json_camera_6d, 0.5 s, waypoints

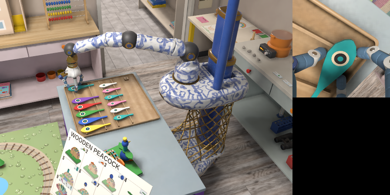R -423 -62 1867, -6 79 62, -38 -59 72, 57, tips 0 -36 147, 32 18 147, -32 19 147. Base. Camera 1140, 2 -78 -62
{"arm": {"position": [-0.423, -0.062, 1.867], "rotation": [-0.925, 0.191, -0.330, -0.376, -0.588, 0.716], "gripper": 0.057, "thumb": [0.000, -0.036, 0.147], "index": [0.032, 0.018, 0.147], "middle": [-0.032, 0.019, 0.147]}, "base": [0.000, 0.000, 0.000]}

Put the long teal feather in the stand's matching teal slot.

{"arm": {"position": [-0.423, -0.066, 1.864], "rotation": [-0.925, 0.191, -0.329, -0.376, -0.588, 0.716], "gripper": 0.036, "thumb": [0.000, -0.027, 0.145], "index": [0.022, 0.013, 0.145], "middle": [-0.024, 0.013, 0.145]}, "base": [0.000, 0.000, 0.000]}
